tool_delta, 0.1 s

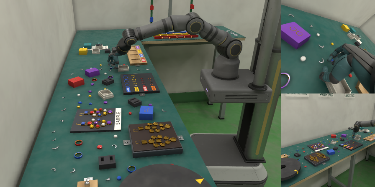R -151 490 1286, -13 99 -10, -60 1 80, 11, tips 15 23 91, 14 55 92, 6 37 62. Base. Camera 504, 0 45 90, 100 0 0

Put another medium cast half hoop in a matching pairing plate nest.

R498511502498502506501t500500500i500500500m500500499 B500500500
